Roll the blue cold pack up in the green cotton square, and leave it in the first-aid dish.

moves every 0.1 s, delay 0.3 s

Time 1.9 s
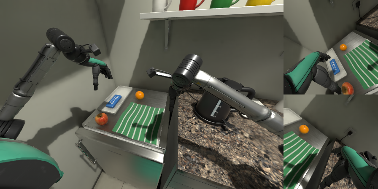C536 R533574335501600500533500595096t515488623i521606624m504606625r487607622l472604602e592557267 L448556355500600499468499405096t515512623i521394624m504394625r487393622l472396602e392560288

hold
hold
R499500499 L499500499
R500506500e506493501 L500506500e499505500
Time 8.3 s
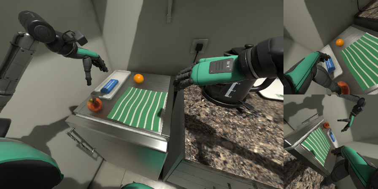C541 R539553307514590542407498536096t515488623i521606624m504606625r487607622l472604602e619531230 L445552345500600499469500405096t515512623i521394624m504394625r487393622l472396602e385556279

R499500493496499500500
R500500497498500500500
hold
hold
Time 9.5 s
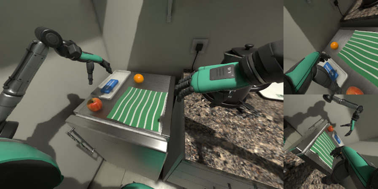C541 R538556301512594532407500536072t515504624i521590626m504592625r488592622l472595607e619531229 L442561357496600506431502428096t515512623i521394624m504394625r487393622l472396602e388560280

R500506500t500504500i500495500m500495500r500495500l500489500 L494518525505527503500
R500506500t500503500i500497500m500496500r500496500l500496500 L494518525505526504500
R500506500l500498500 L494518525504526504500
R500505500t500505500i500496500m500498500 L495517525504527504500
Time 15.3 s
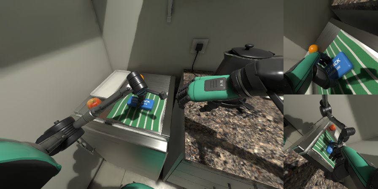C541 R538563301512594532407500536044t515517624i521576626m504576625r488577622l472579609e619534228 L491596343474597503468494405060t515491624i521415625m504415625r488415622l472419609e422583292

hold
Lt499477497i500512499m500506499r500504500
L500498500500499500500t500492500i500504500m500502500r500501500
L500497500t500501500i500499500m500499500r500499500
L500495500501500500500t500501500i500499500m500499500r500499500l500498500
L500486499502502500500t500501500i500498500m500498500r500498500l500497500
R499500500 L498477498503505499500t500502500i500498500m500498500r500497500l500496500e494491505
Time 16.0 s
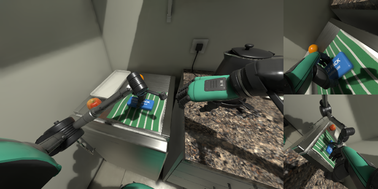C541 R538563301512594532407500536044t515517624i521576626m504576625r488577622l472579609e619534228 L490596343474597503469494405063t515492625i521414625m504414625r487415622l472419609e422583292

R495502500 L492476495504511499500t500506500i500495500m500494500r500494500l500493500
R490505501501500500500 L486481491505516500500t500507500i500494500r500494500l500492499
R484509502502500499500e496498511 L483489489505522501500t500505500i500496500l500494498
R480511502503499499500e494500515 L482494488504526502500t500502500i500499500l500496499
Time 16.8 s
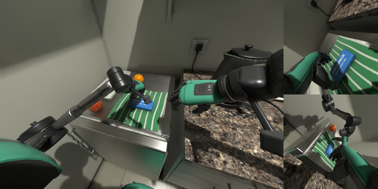C541 R530568303513593535406500535044t515517624i521576626m504576625r488577622l472579609e617534235 L482584338479595524431503427077t515500625i521408625m504408625r487407622l472407608e402574286

R483509502503500499500 L480500488503522501500e460443470
R487507502 L486499491502517501500e473456476
R489506501502499500500 L490499493502514501500e487486480
R489507501502499500500 L489500493502514501500e495516477
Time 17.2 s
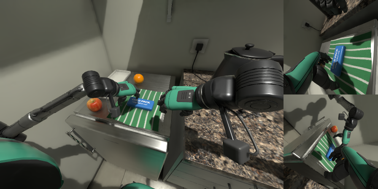C541 R522572304514591538406500535044t515517624i521576626m504576625r488577622l472579609e613536243 L474584333487593536411505454076t515499625i521408625m504408625r487407622l472406607e382556272

R485509502503500499500 L483500492503519502500e500534470
R481510503503500499500 L477498490505524502500
R478512502503499499500 L475499488505526503500
R478513502503499499500 L476500487504527503500
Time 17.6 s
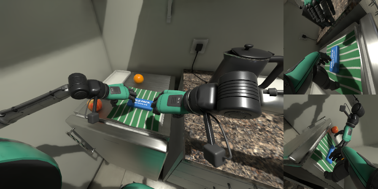C541 R516576305515590542406500534044t515517624i521576626m504576625r488577622l472579609e610538247 L469584330496591542402505481076t515499625i521408625m504408625r487407622l472406607e379559262

R479512503503499499500 L478499488504526503500
R482511503503500499500 L480499490504524503500
R489506502 L487500494502515502500
R496502500 L495500497500506501500
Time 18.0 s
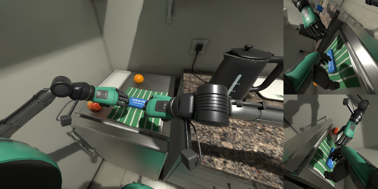C541 R508581306516588545406500533044t515517624i521576626m504576625r488577622l472579609e604541255 L461583325510588547401503515076t515499625i521408625m504408625r487407622l472406607e381569250

L500500499
L501500500
hold
hold
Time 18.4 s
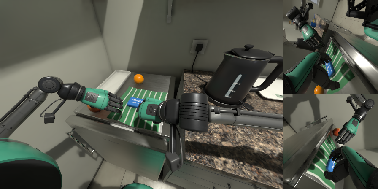C541 R504583307517587547406500533044t515517624i521576626m504576625r488577622l472579609e601543257 L457583323517586547406501533076t515499625i521408625m504408625r487407622l472406607e381571249

R501511497507497500500 L498511498505501496500t500495500i500505500m500505500r500505500l500505502
R503522494514494501500 L497522496511502491500t500489500i500511500m500511500r500510500l500510502
R503527491518492501500 L496526495513503489500t500489500i500511500m500512500r500511500l500511501
R503524492517492501500 L496524495513503490500t500489500i500511500m500511500r500511500l500510500
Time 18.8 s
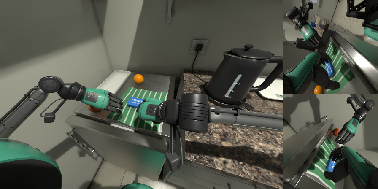C541 R504583307516586548406500533044t515517624i521576626m504576625r488577622l472579609e602544256 L457583323517586548406500533076t515499625i521408625m504408625r487407622l472406607e382573246

R502521494511495501500 L497521497508502494500t500497500i500505500m500505500r500505500l500504500
R501517497e503511492 L499517499t500498500i500504500m500504500r500504500l500503500
R500515499501499500500 L500515500501500500500t500497500
R500513500 L500513500i500503500
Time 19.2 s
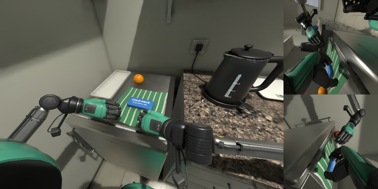C541 R505594305509573568403492522044t515517624i521576626m504576625r488577622l472579609e607555248 L456594322531573561408508538050t515486625i521421626m504421625r487421622l472419609e391583230

R500508499 L500508499t500489498i500507499m500503499
Lt500498500i500502500m500501500r500502500l500501500
Lt501501500i500498500m500499500r500500499l500499500
Li501496500
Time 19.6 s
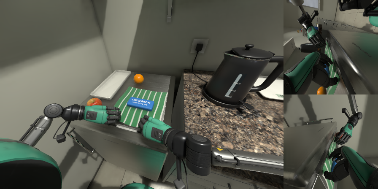C541 R505599304508572569402491520044t515517624i521576626m504576625r488577622l472579609e607557246 L456599321532571562408508538044t515483625i521425626m504424625r487423622l473421609e392584227

Lt501504500i501496500r500499500l500499500
Li501497500
R500499501 Lt502503500i500497500
hold
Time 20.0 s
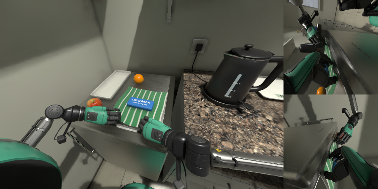C541 R505600304508572569402491520044t515517624i521576626m504576625r488577622l472579609e607557247 L456600321532571562408508538043t514482624i521424625m504424625r487423621l472421609e392584227

R500499501 Lt502502501
Li500499501
Lt503502501i500501500
Li500502500
R500501500 L500502501
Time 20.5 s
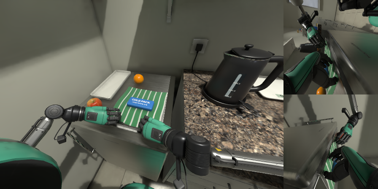C541 R505599304508572569402491520044t515517624i521576626m504576625r488577622l472579609e607557247 L456599321532571562408508538045t514483624i521421626m504423625r487423622l472421609e392584227

R500503500 L500503501
R500504500 L499504501
R500502501 Lt504501500
Rt501500500
Lt505501500i501501500
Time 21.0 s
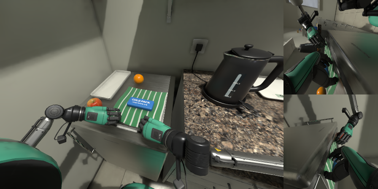C541 R505600304508571569402491520044t514517624i521576626m504576625r488577622l472579609e606557247 L456600321532571563408508538045t513483625i521423625m504423625r487423622l472421609e392584227

R500501501
Rt501503500i500496500m500497500r500496500l500497500 L500504501499500499500t503498500i501503500m500503500r500504500l500503500
R499503501500500502500t501505500i500494500m500495500r500495500l500495500 L501505501498500498500t502495500i501505500m500505500r500505500l500505500
R498505501501500504500m500495500r500495500 L502506501497500496500m500505500r500505500l500505500
R498505501501500505500t502505500i500494500m500495500r500495500l500495500 L502506501497500496500i501505500m500505500r500505500l500505500
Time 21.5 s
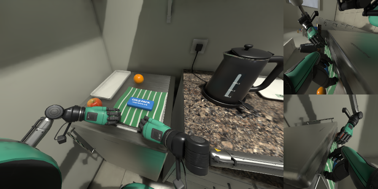C541 R505600304508571569402491520042t514518624i521575626m504575625r488575622l472577609e606557247 L456600321533571563408509538044t513483624i520423625m504425625r487425622l472422609e392584227

R499504502500500505500t503504500i501494500m500495500r500495500l500495500 L502505501497500496500t504495500i501505500m500505500r500505500l500505500
R498504502500500504500t504505500i501494500m500495500r500495500l500495500 L502505500498500496500m500505500r500505500l500505500
R498504502500500504500i501493499m500495500r500495500l500495500 L502505500498500497500i500505500m500505500r500505500l500505500
R498504502500500504500t505505500i500493499m500495500r500495500l500495500 L503504500497500497500t506495501i500505500m500505500r500505500l500505500
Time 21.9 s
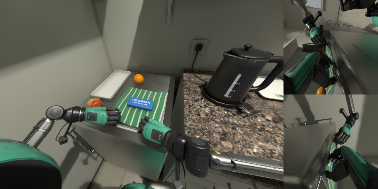C541 R504600304503571571403484520032t510521624i521569626m504568625r488568622l472571609e607560245 L457600321537570561409515538035t509480624i521428625m504432625r487431622l472429609e393586227

R498503502500501504500t505505501i500493500m500495500r500495500l500495500 L503504500497500497500m500505500r500506500l500505500
R498503502500500503500i500494500m500495500r500495500l500495500 L503504501498500497500t507494501i501505500m500505500r500506500l500505500
R498503502500500503500t505505501i500494500m500495500r500495500l500495500 L503503500498501497500t507493500i500505500m500505500r500506500l500505500
R498503502500500503500t505507500i500493499m500495500r500495500l500495500 L503503500497501497500t507492500i500505500m500505500r500506500l500505500
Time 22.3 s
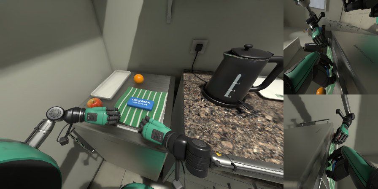C541 R503600305500570571404480520023t510525624i521563626m504563625r488563622l472565609e607562243 L457600321539570560409519537028t508478624i521432625m504437625r487437622l472434609e394586226

R497502502t505508500i500493500m500495500r500495500l500495500 L503503500t507493500i500506500m500505500r500506500l500505500
Rt505508500i500493500m500495500r500495500l500494500 L503502500t506494501i500506500m500505500r500506500l500505500
R498502501t504506500i500493499m500495500r500494500l500494500 L503502500499500499500t506495501i501506500m500505500r500506500l500505500
R498502502t503506500i500492498m500494500r500494500l501494500 L503502500t505494501i501507500m500505500r500506500l501505500
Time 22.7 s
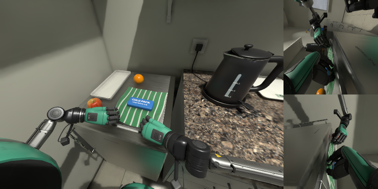C541 R502600305498569572405476520011t511531624i521557626m504557626r488557622l472559609e607564242 L458600320542570558410523537015t509471624i520437626m504443625r487444622l472441609e395587226

R497501502t502506500i500492498m500494500r500494500l501494500 L503501500t504493500i500507500m500506500r500505499l501506500
Rt502506500m500494500 Lt503493500i500507500m500506500l500506500
R500500501t501508500m500495499 L501501500t502493500i500508499l500504500
R500497500t502509498m500496498 L500498501500500501500t502492499i500509498
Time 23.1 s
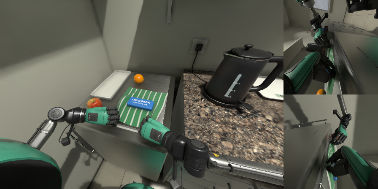C541 R501600305498570572405476520000t514536625i521551626m504551627r487549622l472551610e606564243 L460599320543569558410524537001t513463625i521444626m504450626r487452622l472448609e395587226

R500494501499500498500t502514496i500493498m500494497r500499500 L500494501501500503500t502491499
R500489501499500496500t502516495i499491497 L500490500502500505500t502492498m501504498
R499487500499500494500t502512496i499493497 L501488499502500506500t502488496i499507498m501505497
R499488499499500493500t502510497i499494498m501495498 L500489499503500506500t502483494i499509497m501507497
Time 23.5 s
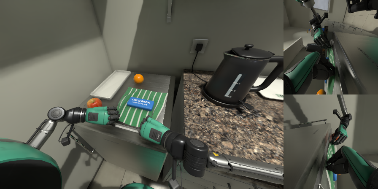C541 R501599305498570571405477520000t514537626i521551626m503550627r488547622l473549609e606563244 L460598320542570558410523537000t514462626i521449626m503450627r487453621l472451609e395587227

R499491499499500494500e496484514 L500491500503500505500
R500495500499500496500e497489509 L500495500
L500498500500500501500m500506496
hold
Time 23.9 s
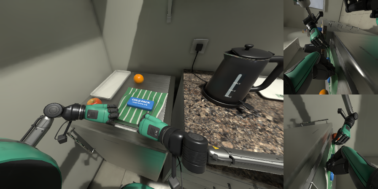C541 R501594305505571570403487520000t514537626i521550626m503549627r488547622l473549609e605557249 L460594320535571561408513538000t514461626i522449626m504451627r487453621l472451609e392585228

hold
R499500496494504498500t502513496i499494497m501496497 L498499496496498506500t502481493i498511496m501506497
R498500493487507496500t502514496i499493497m501495497 L497499493492497511500t503479492i498512495m501507496
R498496494484507495500t502514495i499492497 L497496495491497513500t503478491
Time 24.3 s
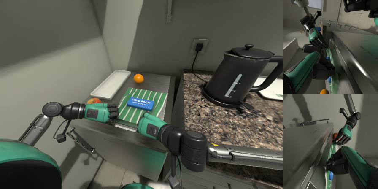C541 R501594305506572569403488521000t514537626i521550626m503549627r488547622l473549609e604556250 L460594320534572560408512538000t514461626i522449626m503451626r487453621l472451609e392584229

R500492499484507496500t502516495i499490497 L499493501490498512500i499513495
R504487506484504500500t502517494i499488496m501494497 L501487508487499509500e480473546
R508482513483502503500t501518494i499487495m501493497 L502483515484500507500t503480492
R512479520482500505500t501520493i498486495m501493496 L504481521483500507500
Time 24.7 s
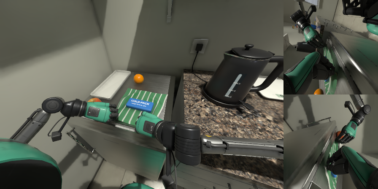C541 R501593303516583553405498531000t515539625i521553626m504549627r488547622l473549609e600551257 L459593318520583552406502534000t513459625i521447626m502451626r487453621l472451609e386578237

R512480523483500506500t501521492m500492496 L505482525483500506500
R511486521487500505500i497484494 L504487523486500505500
R510492517490500503500 L502493518490501503500e496432532
R509495515492500503500 L500496515492500503500e500416523
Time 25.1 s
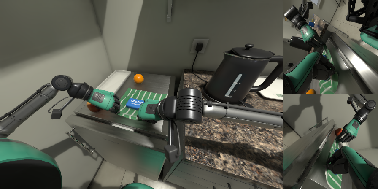C541 R504585309511594531406500533000t516541625i521554627m504550627r488547622l473549609e600544258 L461585324511594531406500533000t514459625i521446627m502450626r487453621l472451609e379559262

R508496514493500503500 L498497516493499503500e511413521
R511498519491500503500e496498504 L498497522491499504500e525423527
R516499528487500503500 L502499531488499505500
R518501535484500504500 L506501538485500506500
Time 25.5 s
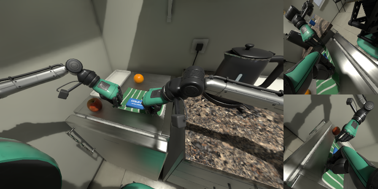C541 R507582316505598517405499533000t516542625i520556627m502549627r488547622l473549609e599543259 L461583332506599516405500533000t514457624i521444627m502450626r487453621l472451609e380526274

R518507536483500505500 L507506539484500506500e547492549
R518513534483500505500 L507511537483500506500e545509545
R517518532483500505500 L505517533483500506500e546519542
R515521528484500505500 L504519529485500506500t501486494e544524536
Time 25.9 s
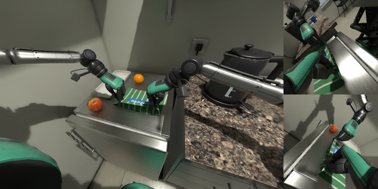C541 R512584329497600494405500532000t517545624i520558627m502549627r488547622l473549609e593545264 L465583345498600494406500533000t516454623i522440628m502451626r487453621l472451609e398510291

R513520523487500504500 L503518524488500506500
R510516516491501502500 L501514517491500504500e529524518
R508509507 L499507508496500502500
R506503501499500499500
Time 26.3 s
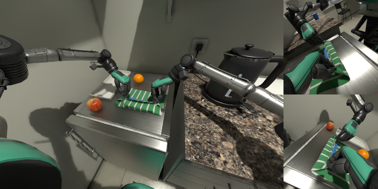C542 R515590338490596474405498532000t517546624i520559628m503548626r488547622l473549609e580549271 L469589354492596474405501533000t516453623i522440628m502451626r487453621l472451609e416519306

hold
R505502500500500498500 L495501502
R505503501
hold
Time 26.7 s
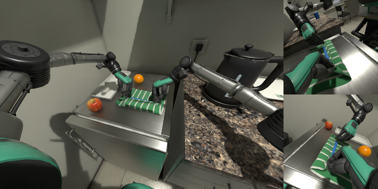C541 R516592340488595471406498533000t517546624i520559628m503548626r488547622l473549609e577549272 L470591356491595470405501533000t516453623i522440628m502451626r487453621l472451609e420523309

hold
R505502501t500513494i500480493m502495497r500501500l499500500 L495500502t500488495i498521493m502506497r500499501l500499500
R506502503t499501498i501494498m501505499r499508500l497509501 L496500504t499500499i499508498m501496499r499490502l498491501
R507503505t497482501i500508499m500523502r499520502l498518501 L497501506t499519501i500492499m501485500r499476502l498479501e502505501
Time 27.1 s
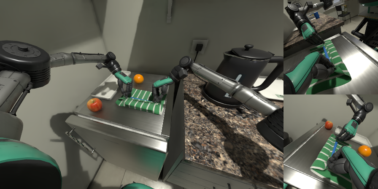C541 R516592340489595470406499533000t517546624i520559628m503548626r488547622l473549609e577549272 L470591356491595470405501533000t516453623i522440628m503451626r487453621l472451609e420523309

R507502506501500499500t496474501i499516498m500523500r500530502l500525500 L498502508501500501500t498526502i500491497m501477500r500477500l500473500e502508501
R505497510506500498500t498472501i498518499m501523499r500521500 L502497511505500499500t498530501i500483498m501481500r501484499
R506490515511500496500t499484500i498517497m501515497r501510498 L505491515511501497500t499517500i500488498m500487499r501492498
R507488519514500494500t500494500i498511497m501511497r501503498l501506499 L506488518515501495500m500493499r501494499l501496499
